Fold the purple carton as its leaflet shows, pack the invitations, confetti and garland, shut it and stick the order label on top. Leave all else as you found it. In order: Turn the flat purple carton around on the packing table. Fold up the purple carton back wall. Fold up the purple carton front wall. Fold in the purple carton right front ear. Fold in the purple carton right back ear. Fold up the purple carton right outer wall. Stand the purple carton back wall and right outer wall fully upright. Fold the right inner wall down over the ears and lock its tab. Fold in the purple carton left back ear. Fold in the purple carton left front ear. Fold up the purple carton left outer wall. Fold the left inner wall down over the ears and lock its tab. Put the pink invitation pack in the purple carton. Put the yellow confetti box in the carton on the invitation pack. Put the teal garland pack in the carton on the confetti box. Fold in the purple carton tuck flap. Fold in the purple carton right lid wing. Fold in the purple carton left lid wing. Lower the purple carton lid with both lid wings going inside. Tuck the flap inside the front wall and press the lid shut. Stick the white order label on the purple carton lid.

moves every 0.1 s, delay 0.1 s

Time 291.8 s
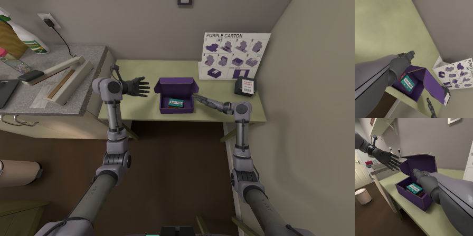C566 R534650325428563473457489589029t556604574i530643597m505653602r480645597l456622585e575644238 L469624353598517513521421443030t556397574i530357597m505347602r480356597l456378585e438634258 E500566

R508488493484507508500 L500497505497500500500
R508488493484507507500 L500497505497500500500
R508488493484508507500 L499497505497500500500
R507488496484508507500 L499497505497500500500
R505488500484509506500 L500497504497500500500
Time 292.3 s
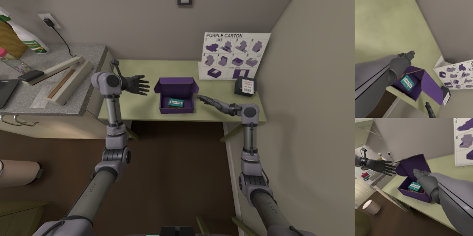C566 R537644321416544468469511595029t556604574i530643597m505653602r480645597l456622585e583643235 L469623356598518512521417448030t556397574i530357597m505347602r480356597l456378585e439630262 E500566

R503488505483509505500 L500497505497500500500
R501488511484510503500 L499498505497500500500
R500487516484510501500 L499497505496500500500
R498487519484510500500 L499497505496500500500
R497487520484510500500 L500497505497500500500
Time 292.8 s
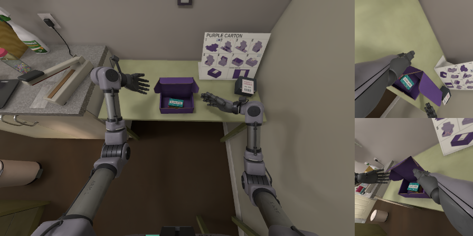C566 R539637325408529472484536592029t556604574i530643597m505653602r480645597l456622585e584642237 L468621358598518511521414453030t556397574i530357597m505347602r480356597l456378585e439627266 E500566

R498487520484510499500 L500497505497500500500
R498488520484510499500 L500497505497500500500
R498487521484510500500 L499497505497500500500
R497487520485510500500 L499497505497500500500
R498487520485510499500 L499497505497500500500
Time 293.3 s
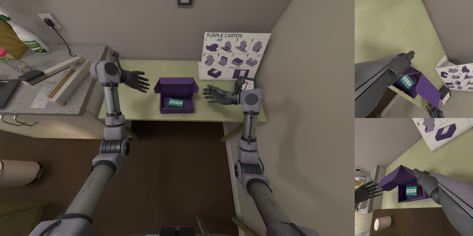C566 R538630336404522482499562579029t556604574i530643597m505653602r480645597l456622585e577638248 L468620361598518510521412458030t556397574i530357597m505347602r480356597l456378585e439622270 E500566

R497487520484511499500 L500497505497500500500
R497486521484511499500 L500497505496500501500
R497487520484510500500 L500497505496500501500
R498487520484510500500 L500497505497500500500
R498487521484511499500 L500497505497500500500
